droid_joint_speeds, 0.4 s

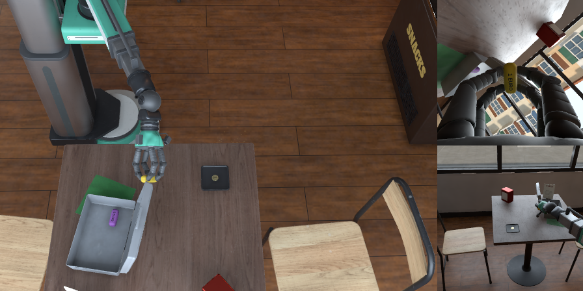R joints 67 41 77 -36 -37 -4, 279 -767 147, -1 -88 -48, 72 -34 60, 17, tips 19 -16 145, 18 17 146, -18 18 146, -18 -16 146. Torso joints 675. Camera 419 -1543 1612, 5 52 -85, 100 -4 4

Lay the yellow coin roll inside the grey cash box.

[0.36, 0.021, 0.019, 0.56, 0.03, 0.13, 0.98, 0.000, 0.000, 0.000, 0.000, 0.000, 0.000, 0.000, 0.000, 0.000, 0.000, 0.000, 0.000, 0.000]
